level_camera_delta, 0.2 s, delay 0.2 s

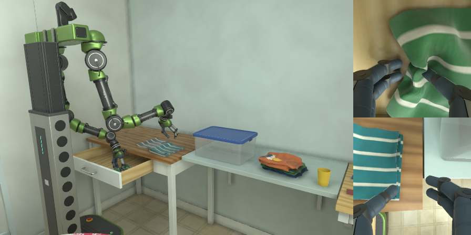R -46 480 1719, 35 90 24, 82 -18 -54, 45, tips 0 -32 145, 12 30 147, -12 31 147. L -434 722 1750, 0 100 0, 79 0 -62, 31, tips 0 25 145, 12 -24 147, -12 -24 147. Base. Camera 1400, 0 20 98, 100 2 0

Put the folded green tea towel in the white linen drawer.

R500500500500500500501t500501500i500500500m500500500 L489502508500500501536t500526499i500489500m500489500 B500500500
